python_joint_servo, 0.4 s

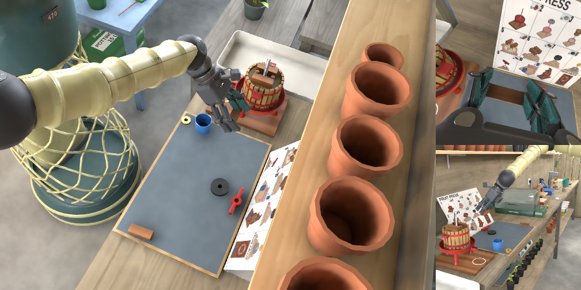R joints 106 20 63 113 -128 -65 -80, 750 84 216, 63 9 -77, 13 -99 0, 67. Torso joints 775. Base. Camera 962 -488 1010, -22 49 -84, 86 51 8
arm.servo_j([1.844, 0.355, 1.108, 1.979, -2.228, -1.140, -1.404])
arm.gripper.move(0.067)
torso.move(0.775)
base.move(0.000, 0.000, 0.000)

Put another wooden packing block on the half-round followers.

arm.servo_j([1.875, 0.193, 1.188, 1.842, -2.105, -1.173, -1.440])
arm.gripper.move(0.058)
